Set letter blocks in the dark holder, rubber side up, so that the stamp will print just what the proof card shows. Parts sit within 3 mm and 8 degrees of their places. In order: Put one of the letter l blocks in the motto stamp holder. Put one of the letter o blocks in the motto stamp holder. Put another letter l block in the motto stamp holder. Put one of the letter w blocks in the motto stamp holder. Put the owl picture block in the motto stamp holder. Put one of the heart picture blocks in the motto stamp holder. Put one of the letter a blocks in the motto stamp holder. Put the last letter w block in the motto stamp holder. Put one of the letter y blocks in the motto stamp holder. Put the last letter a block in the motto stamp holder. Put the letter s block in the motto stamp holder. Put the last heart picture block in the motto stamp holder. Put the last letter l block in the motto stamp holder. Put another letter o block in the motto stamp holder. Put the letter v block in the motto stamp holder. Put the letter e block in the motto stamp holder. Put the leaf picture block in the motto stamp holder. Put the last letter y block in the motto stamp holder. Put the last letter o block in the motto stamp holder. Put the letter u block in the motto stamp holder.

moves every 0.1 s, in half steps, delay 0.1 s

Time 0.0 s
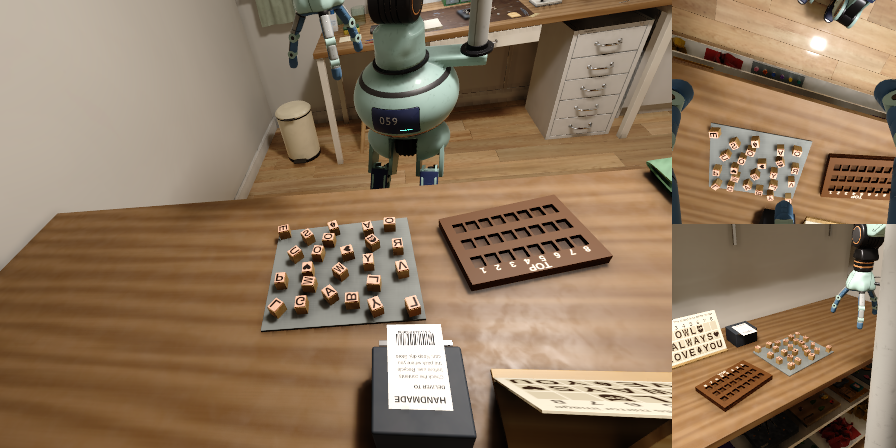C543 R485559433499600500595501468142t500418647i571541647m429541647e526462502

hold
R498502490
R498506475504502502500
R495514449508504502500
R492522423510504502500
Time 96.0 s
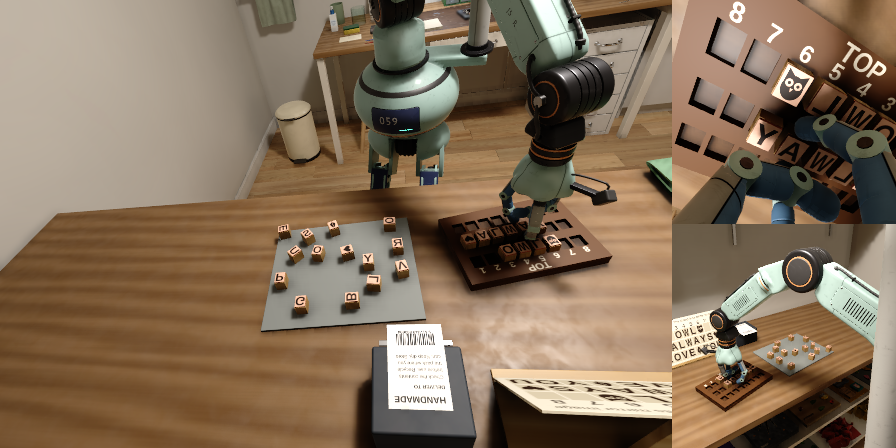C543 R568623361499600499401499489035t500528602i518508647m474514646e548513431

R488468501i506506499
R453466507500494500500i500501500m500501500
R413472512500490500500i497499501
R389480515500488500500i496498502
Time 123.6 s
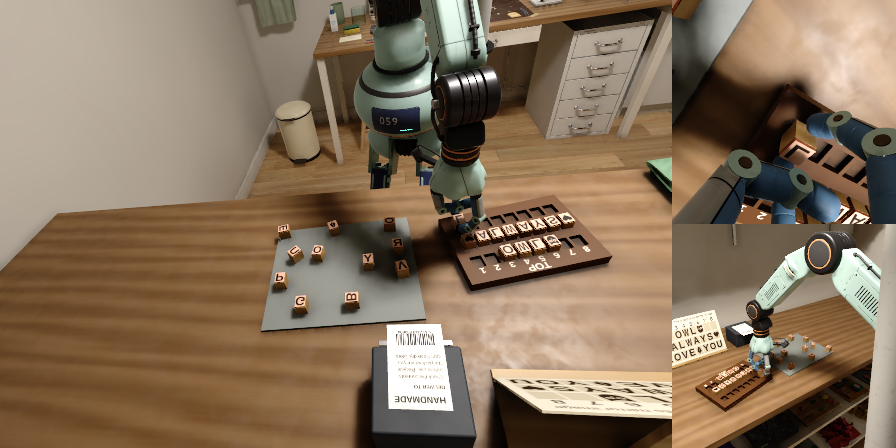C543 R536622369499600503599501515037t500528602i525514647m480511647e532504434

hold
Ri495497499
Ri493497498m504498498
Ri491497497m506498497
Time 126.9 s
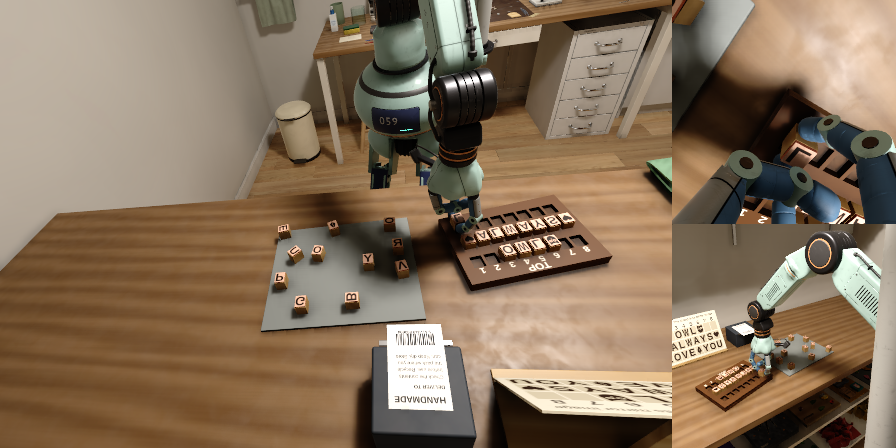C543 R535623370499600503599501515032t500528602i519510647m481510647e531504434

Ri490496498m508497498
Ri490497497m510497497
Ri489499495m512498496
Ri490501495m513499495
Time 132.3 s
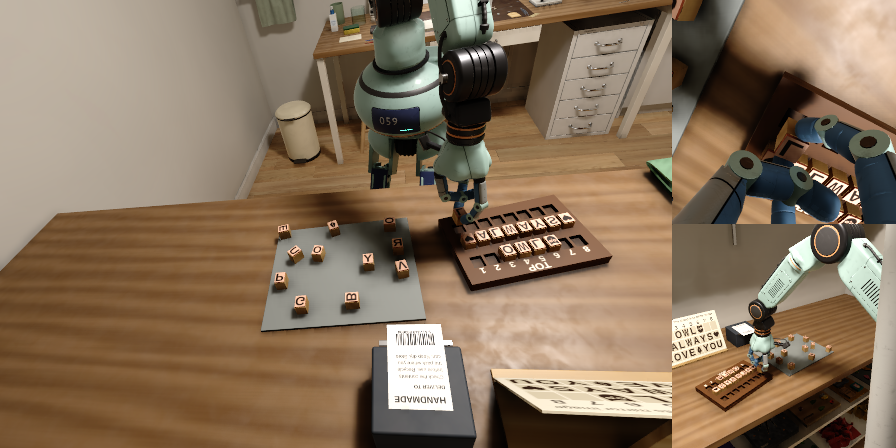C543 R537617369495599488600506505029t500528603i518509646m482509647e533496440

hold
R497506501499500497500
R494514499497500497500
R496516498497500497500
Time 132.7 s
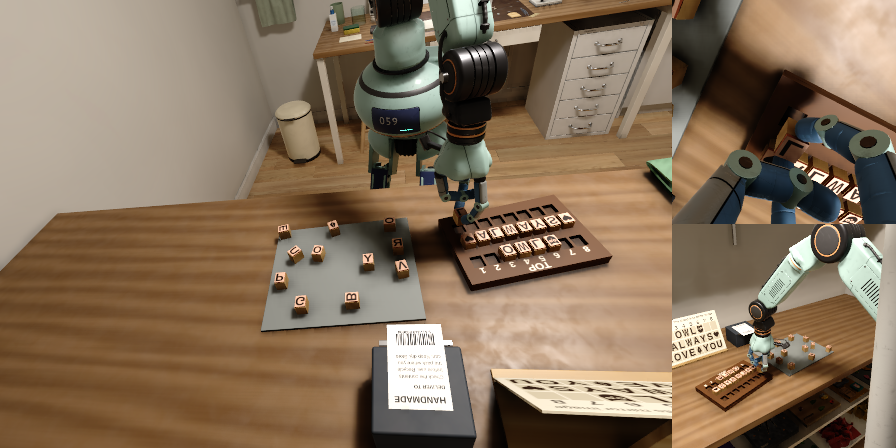C543 R537618369495599487600505505030t500528602i518509646m482509647e533496440

R500516500
R500516500
R500516500
R498514499
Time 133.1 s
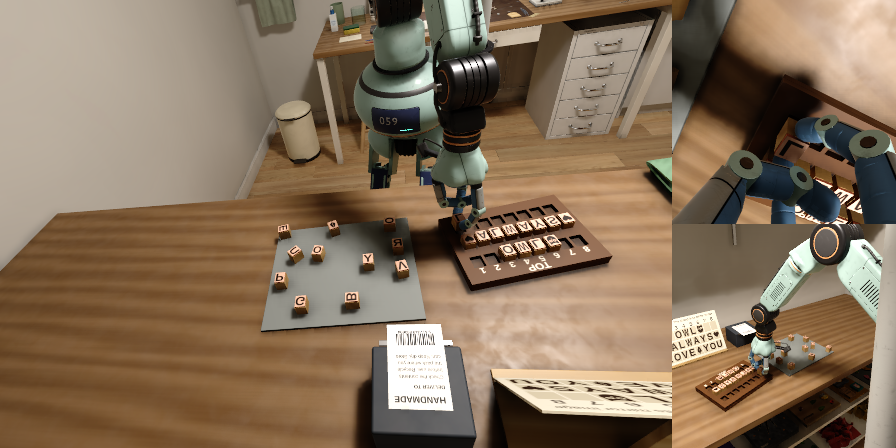C543 R537622369497599486600504505030t500528602i518509646m482509647e533498439

R497512501
hold
hold
R500500500
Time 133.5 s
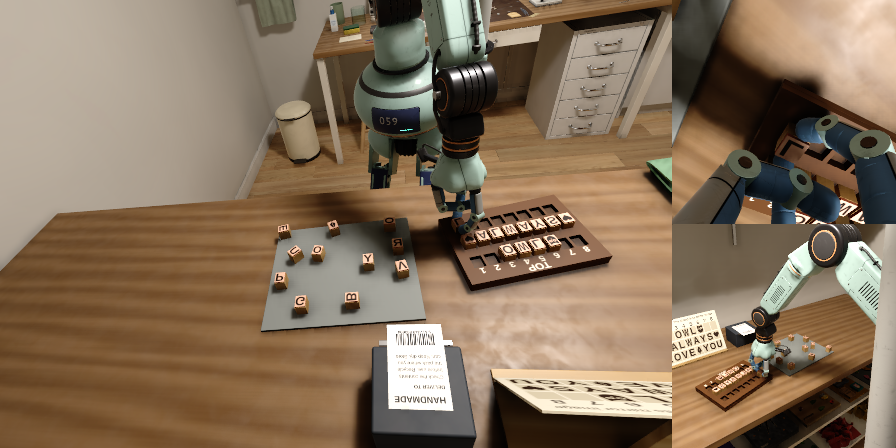C543 R537624369497599486600504505030t500528603i518509646m482510647e533499438

hold
Ri504502500m494504500
Ri507504500m490506500
Ri509505500m490505499
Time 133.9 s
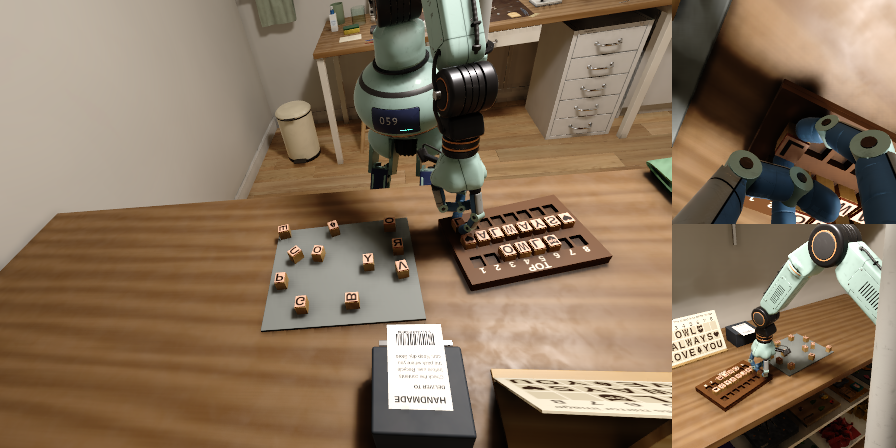C543 R537624369497599486600504505032t500528602i519510646m480511647e533499438

Ri505503500m493504500
Ri499500500m497502501
Ri496498500m499500502
Rm501498503
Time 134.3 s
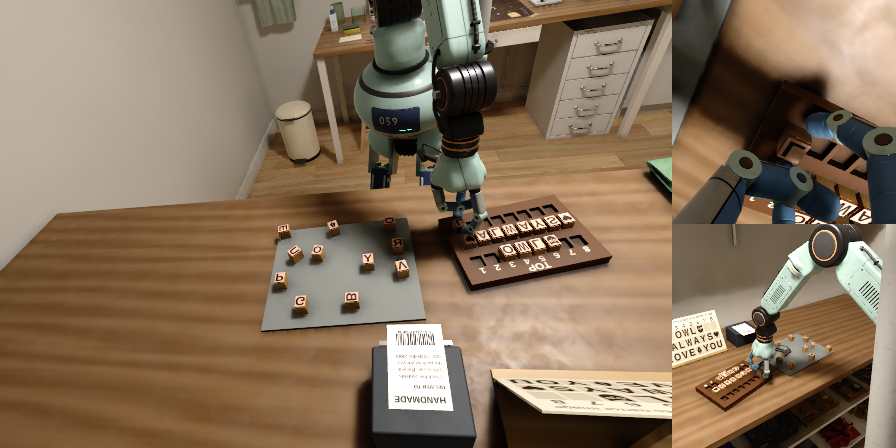C543 R536623369497599486600504505041t500528603i525513646m475514646e533499438

Rm503497503
Rm503497502
Rm503498500
Rm501499498
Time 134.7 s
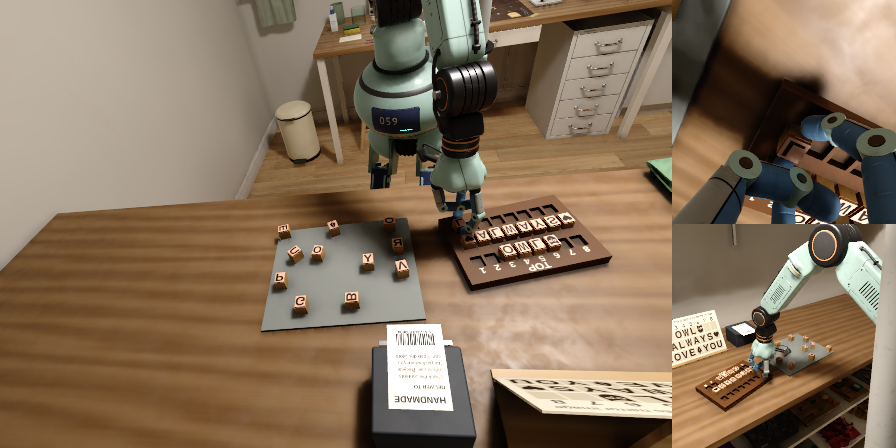C543 R537624369497599486600504505036t500528602i521511646m478512649e533499438

Rm499501498
Ri500501500m498502498
R500498500m498502499
R498482499m498502500
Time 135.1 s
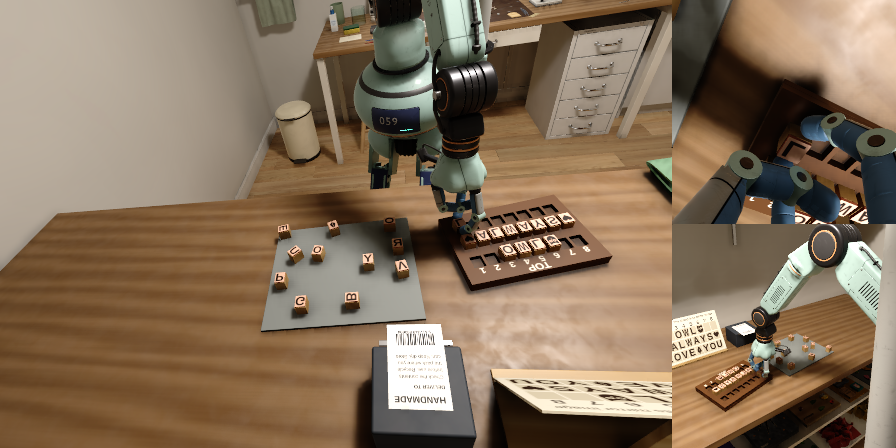C543 R537624369497599486600504505035t500528603i521511646m479511647e533499438

R489466499
R453464498503506499500m499501500
R411468492506512496500
R386476489506516496500
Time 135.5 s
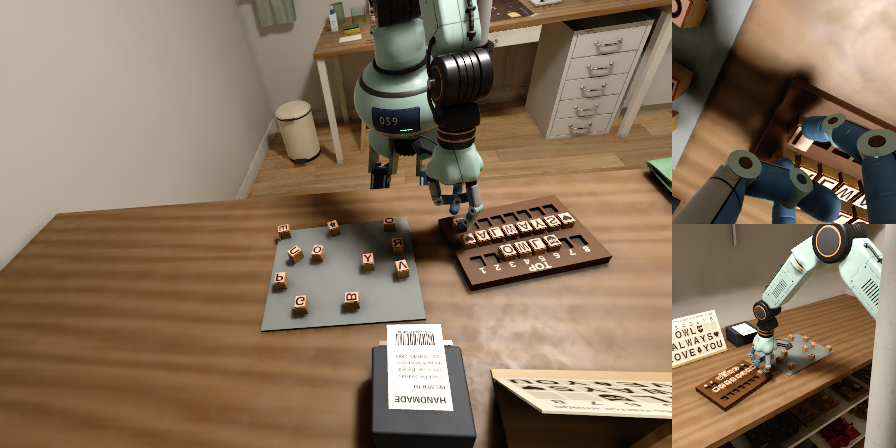C543 R529617369497599487600503502037t500528602i521512646m477513647e527496440

R378484487506516496500
R378490487508516497500
R380494488507516499500
R378494487507516499500
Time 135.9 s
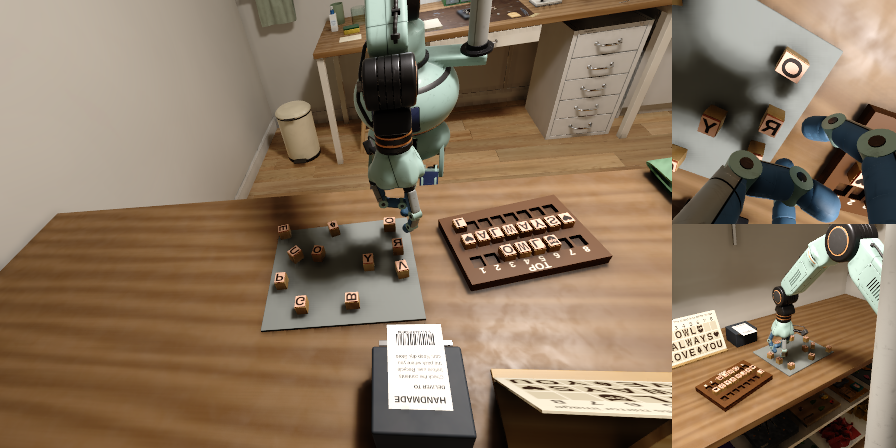C543 R503614367499600493599500490037t500528602i521512646m477513647e514499439

R378496487507516499500
R382502489507516499500
R392508490504514500500
R422512492504510500500
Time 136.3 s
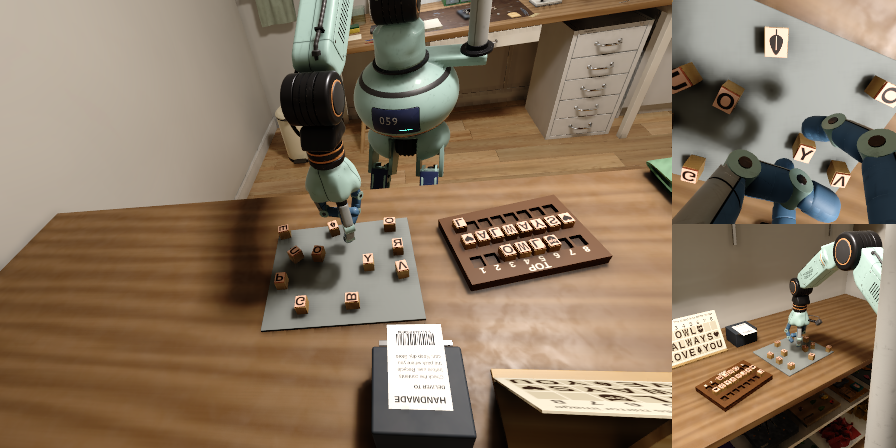C543 R479613365500600498598500479037t500528602i521512646m477513647e504507437

R456516495502506501500
R481512498
hold
hold
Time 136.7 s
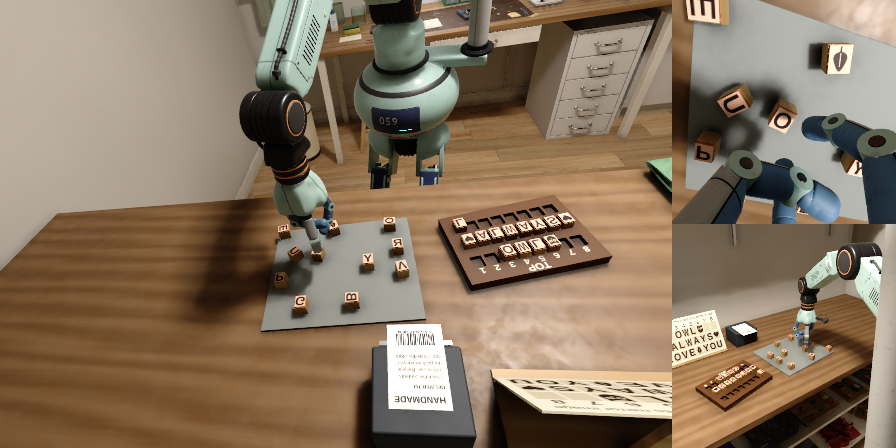C543 R467616364500600500597500474037t500528602i521512646m477513647e498514435

hold
Ri502501501
hold
hold
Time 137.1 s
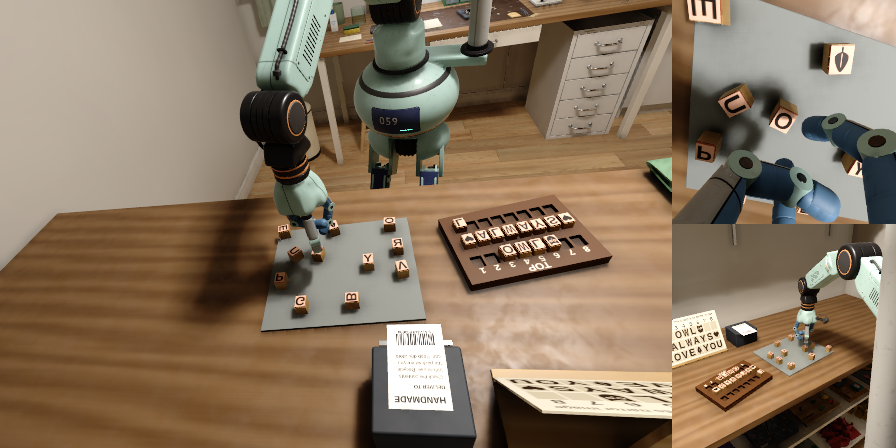C543 R467616364500600500597500474037t500528603i522512646m477513647e498513435

hold
hold
hold
hold
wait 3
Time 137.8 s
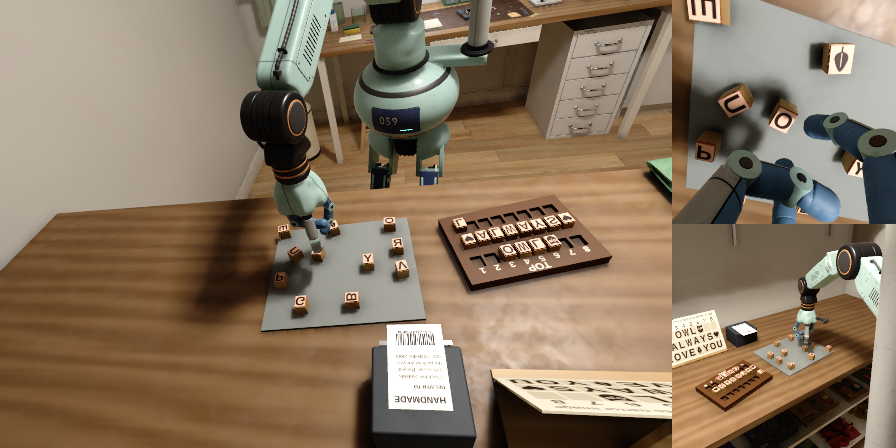C543 R467616364500600500597500474038t500528603i523513647m477513647e498513435

R492514503
R482528505500496500500
R485532504
R490530502
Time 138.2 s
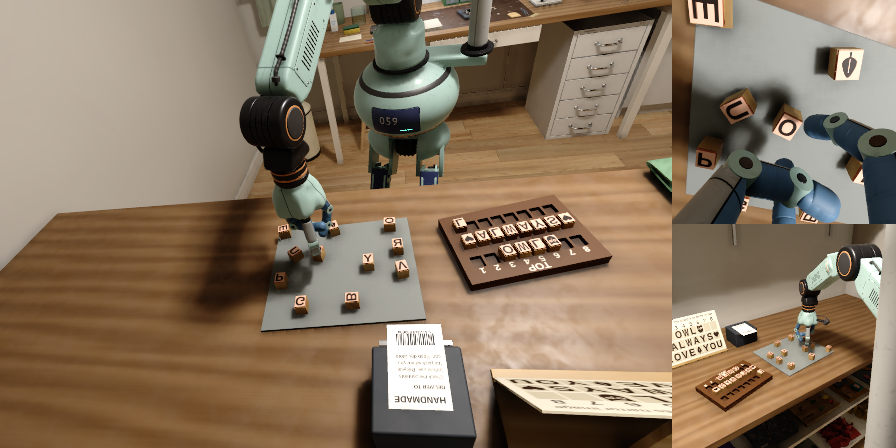C543 R465620365500600500597500476038t500528602i523513647m477513647e497516434

R497526501
R500522500
R500512500
hold
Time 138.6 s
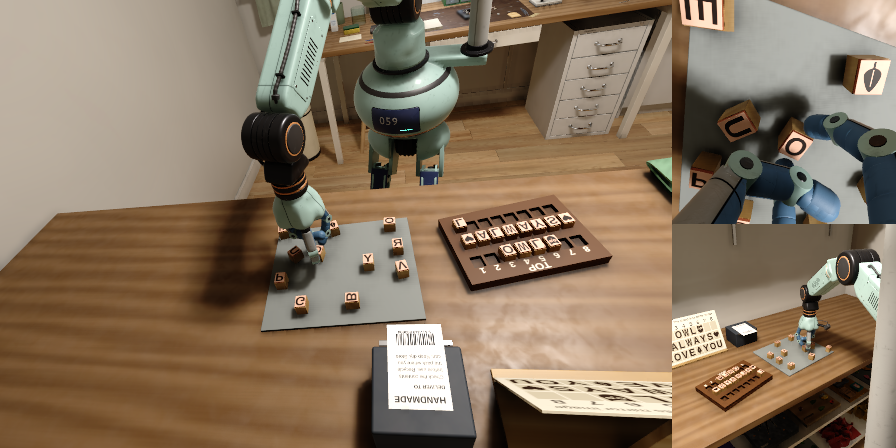C543 R465625365500600500597500476038t500528603i523513647m477513647e496519433

hold
Ri494496500m507496500
hold
hold
Ri496499499
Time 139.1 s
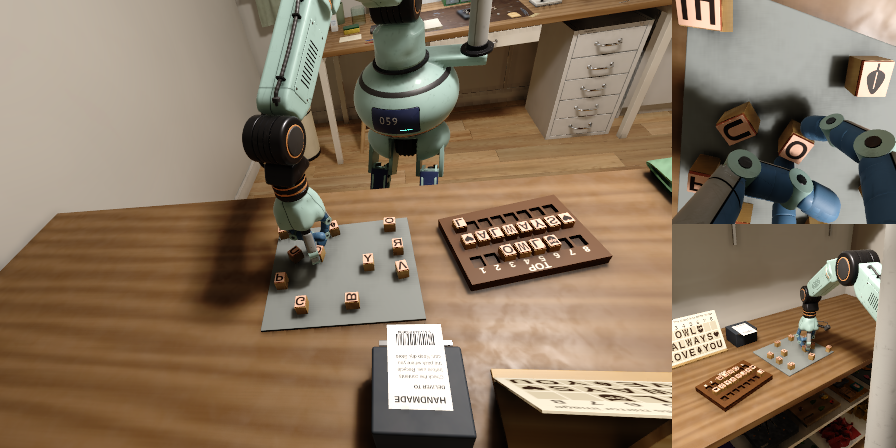C543 R465625365500600500597500476032t500528603i519510647m481510647e496519433

Ri494499498m504498499
Ri492499497m506498498
Ri491498497m507498498
Ri490498496m509499497
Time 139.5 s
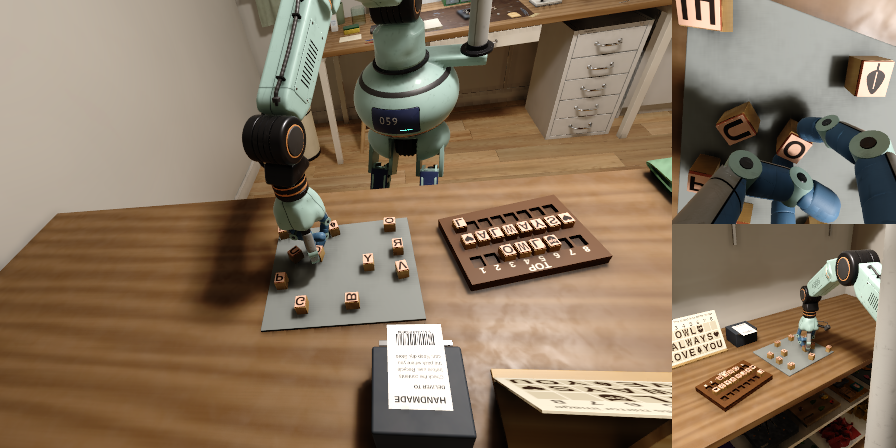C543 R465625365500600500597500476031t500528602i518510647m482509647e496519433

Ri489498496m511499496
Rm512500495
hold
hold
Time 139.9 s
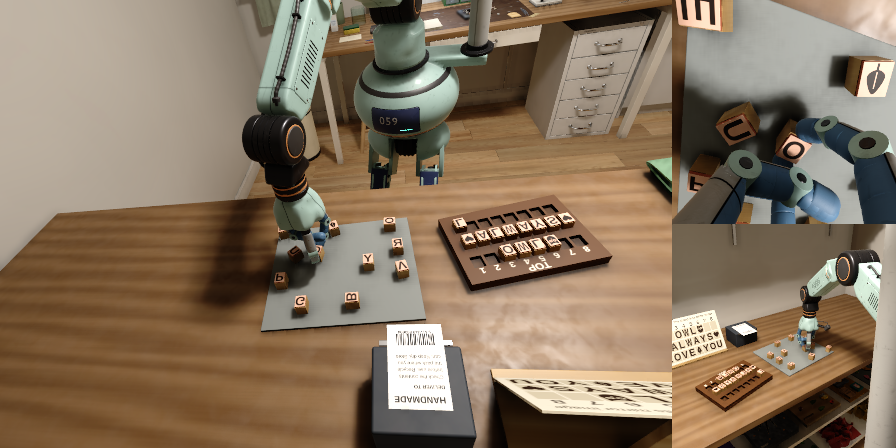C543 R465625365500600500597500476030t500528603i517509647m482509647e496519433

R500482500
R504464500500504500500
R525450503502530501500
R553450505502558501500
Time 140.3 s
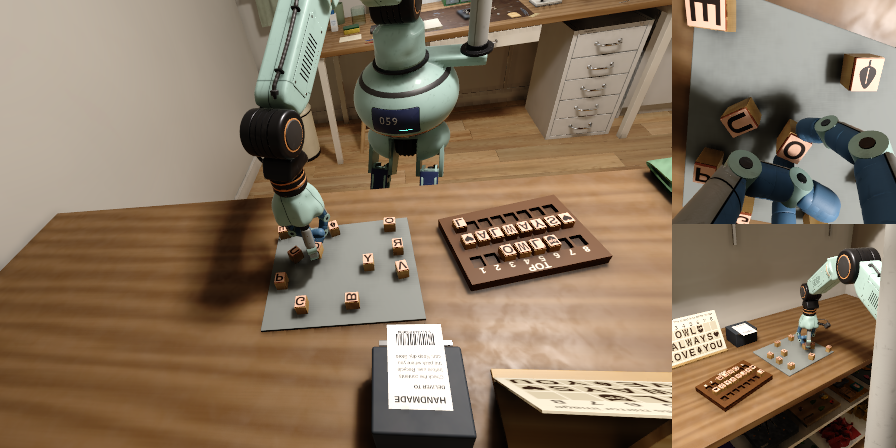C543 R466620365500600500596500472030t500528602i517509647m482510647e498514435

R577462505502576501500
R591476507502588501500
R596486507502592501500
R598490508502592501500
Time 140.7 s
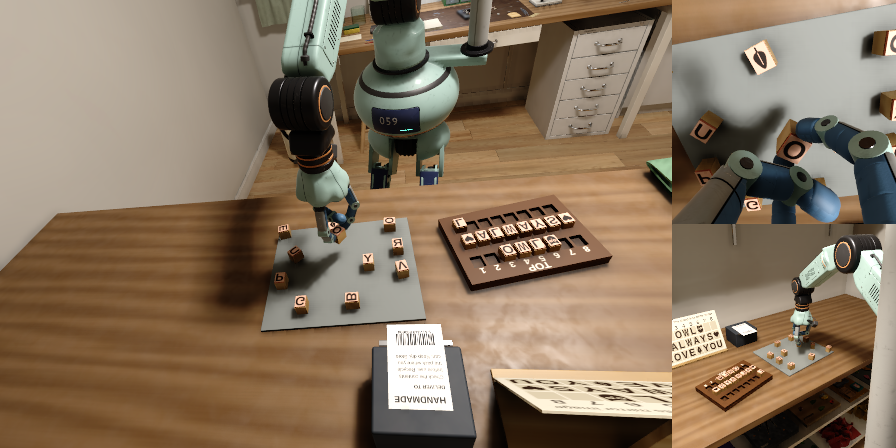C543 R483612366499600501563501423030t500528603i517509647m482510647e508505437

R598494508501592503500
R599494511501594503500
R599494511499594502500
R597498510499592502500
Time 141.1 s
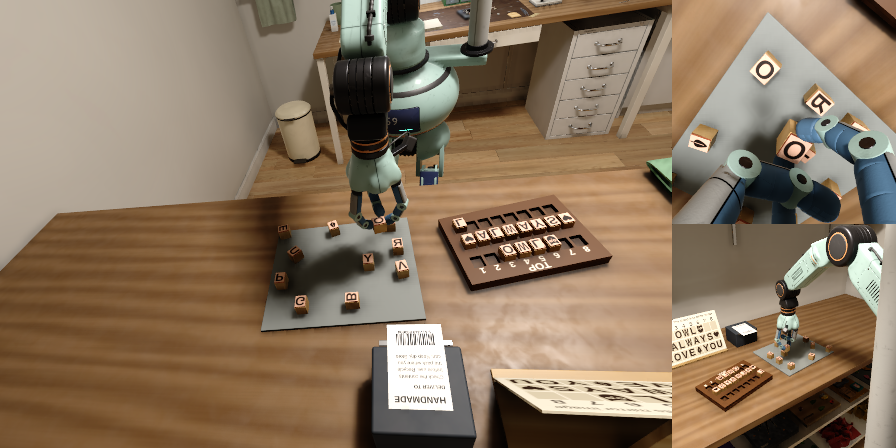C543 R505611368498600502498502400030t500528602i517509647m482510647e519499438

R596498507499590502500
R596500507499592502500
R598502508499592502500
R598504508499592502500
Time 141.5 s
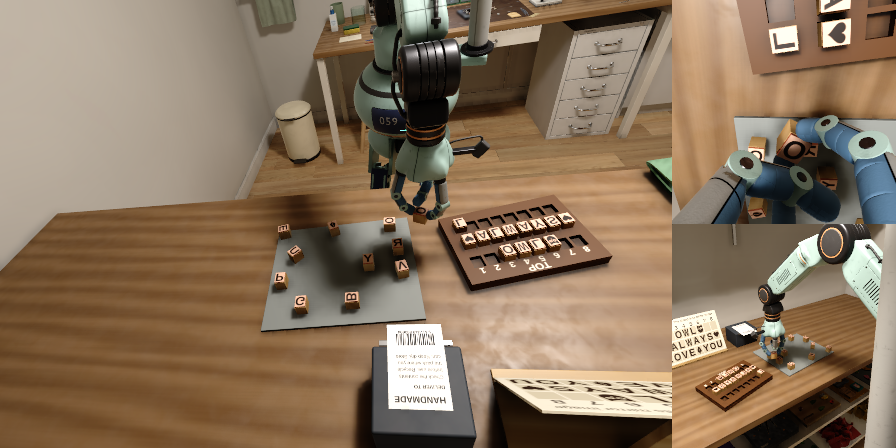C543 R526611370497600502434500425030t500528602i518509647m482510647e529497439

R591510507499588502500
R583518507499582502500
R555524506499560502500
R526524501499534502500
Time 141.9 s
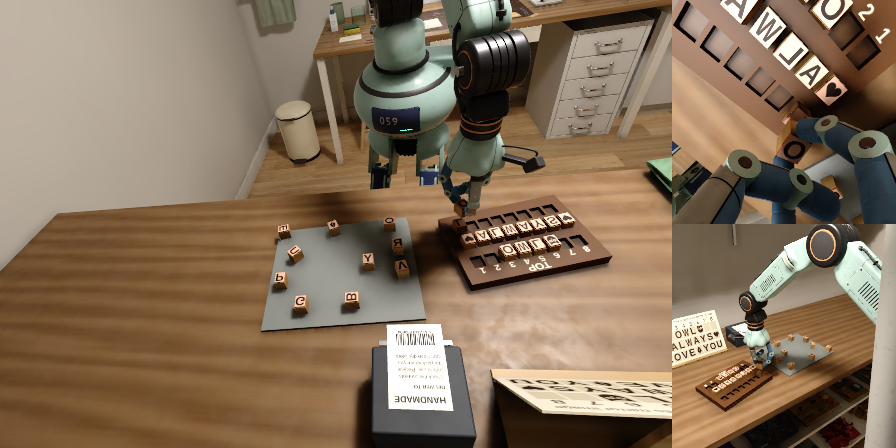C543 R544613371497600503404498472030t500528602i518509647m482510647e536499438

R507514499500514500500
R502504501
hold
hold
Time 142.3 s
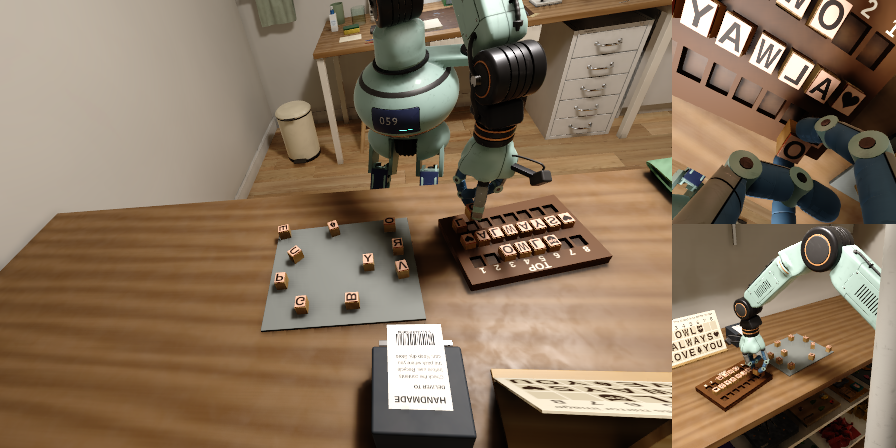C543 R547616371497600503401497487030t500528602i518509647m482510647e538501437

R500510496496502498500
R499518493493504497500
R500520496
R501518498
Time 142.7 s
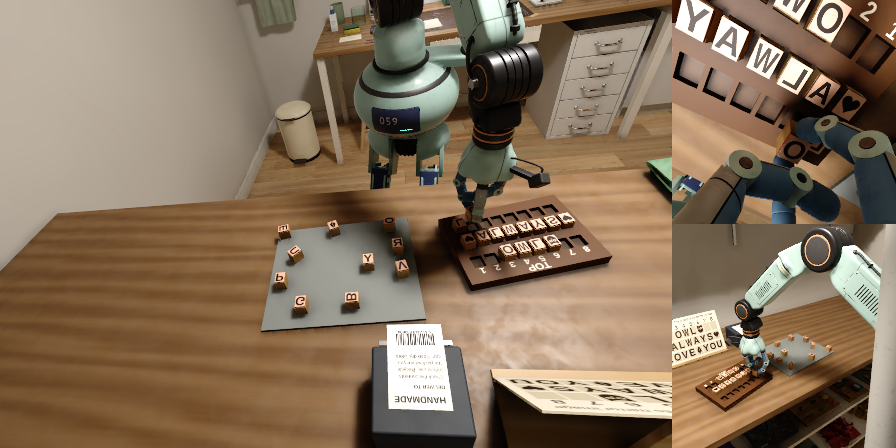C543 R547618370498600501401498489030t500528603i518509647m482510647e538501437

R500516500
R500514500
R500512500
R502510501
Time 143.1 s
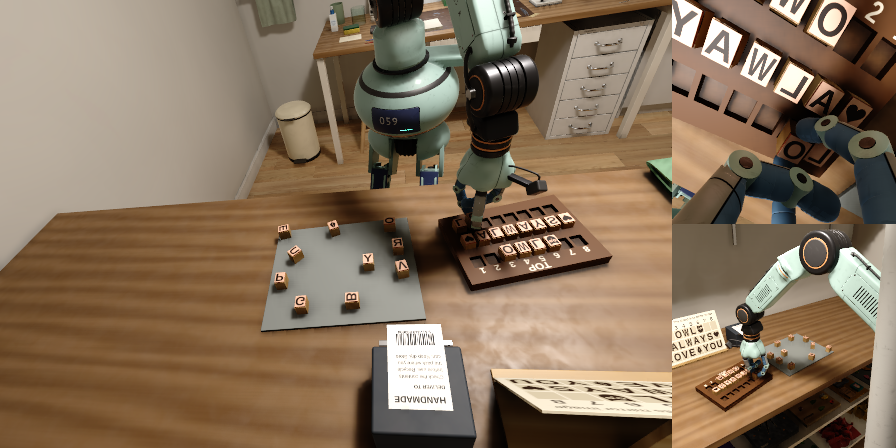C543 R548622370498600500401498489030t500528602i518509647m482510647e538503435

R502506501
hold
R500500500
hold
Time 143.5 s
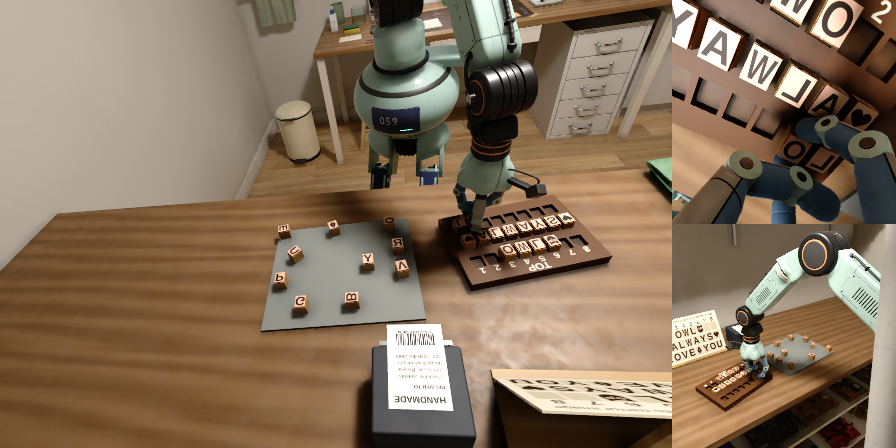C543 R548623370498600500401498489030t500528602i518509647m482510647e538504435

Ri502501500m491505500
Ri504502500m491505499
Ri505503500m492505498
Ri503502500m492504499
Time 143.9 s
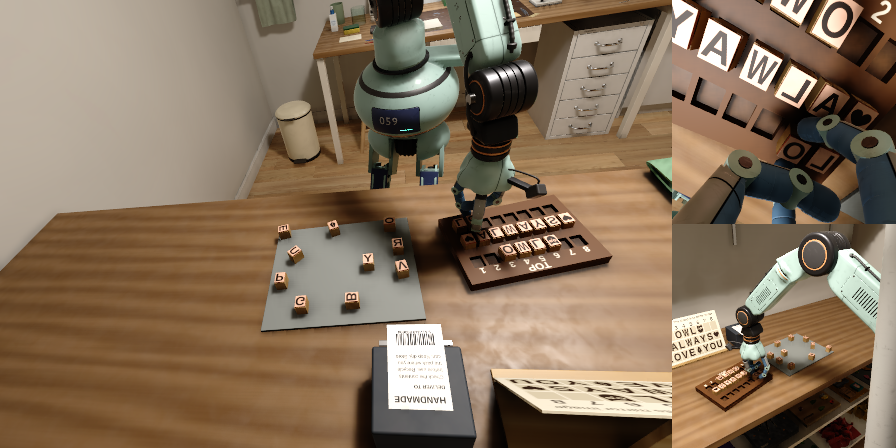C543 R548623370498600500401498489037t500528602i520511646m475514646e538504435

Ri502501501m498501501
Ri500500501m500500502
Ri499498502
Ri498497501m502499500
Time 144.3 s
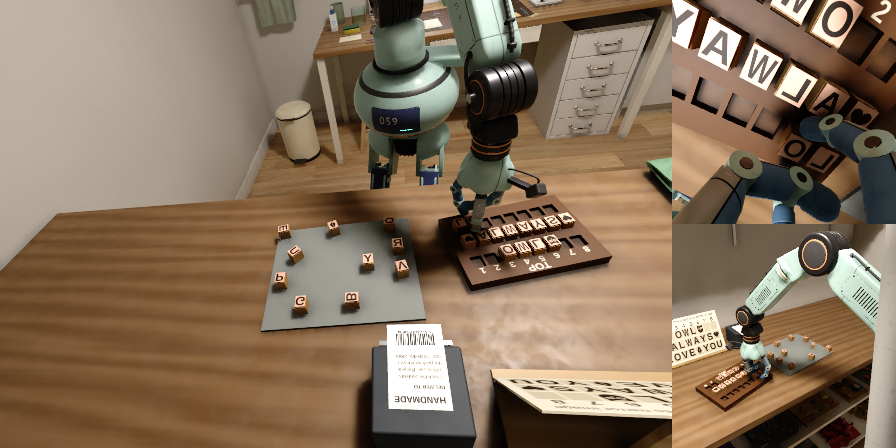C543 R548623370498600500401498489039t500528602i520511647m473515647e538504435

hold
Ri498497499
Ri500500499
Ri500501499
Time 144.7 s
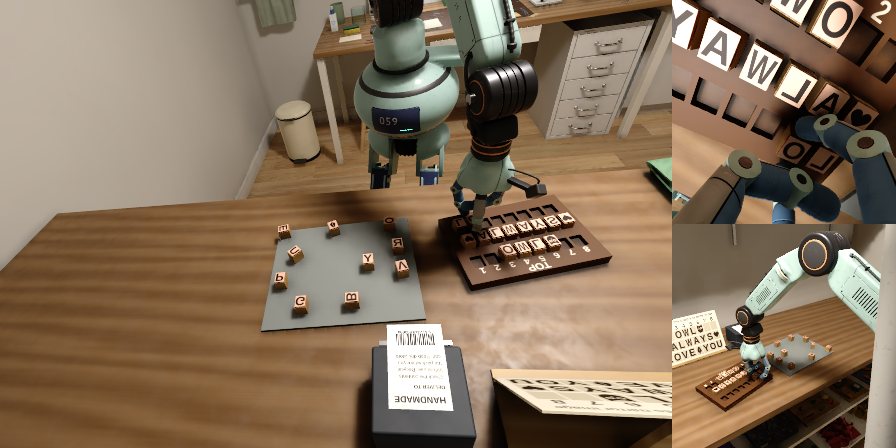C543 R548623370498600500401498489036t500528603i518508648m474515646e538504435

hold
R500498500i501502500
R500484500
R495470497
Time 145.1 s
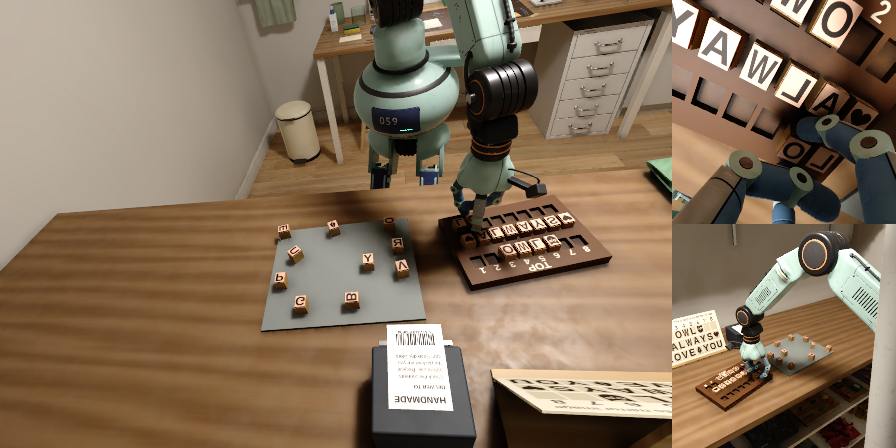C543 R548622370498600500401498489037t500528602i519510647m474515646e538503435

R468464483498502499500i501501500
R439466465
R418472453500502500500
R411482450501502498500
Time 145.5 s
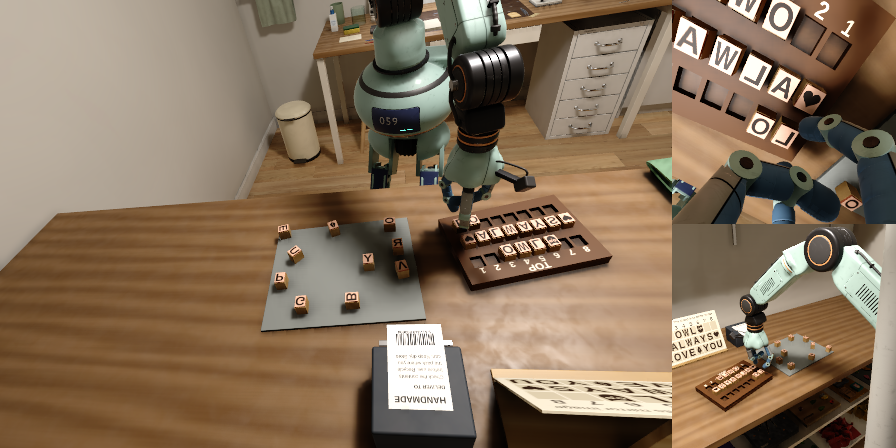C543 R539615365499600499401499490038t500528603i520511647m474515646e534501436

R411490450501502498500
R410494452500504500500
R412498452
R422504455500502500500
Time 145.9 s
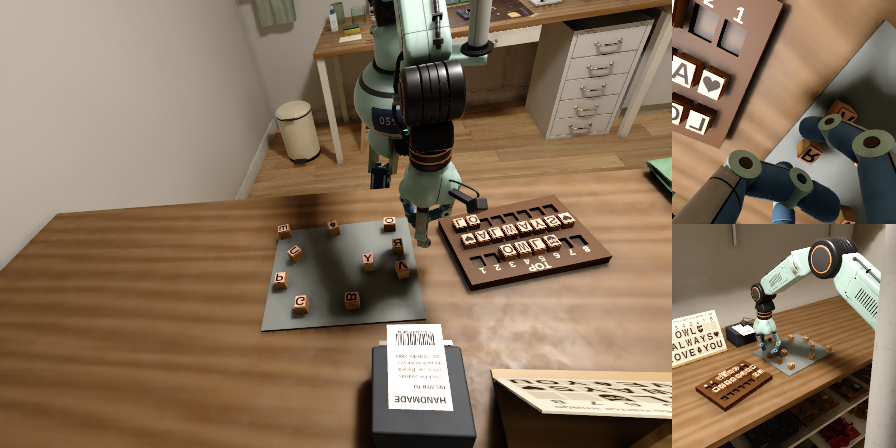C543 R519613354500600500400500492038t500528602i520511647m474515646e525508432

R444514468
R468518483
R490510493
R498502499
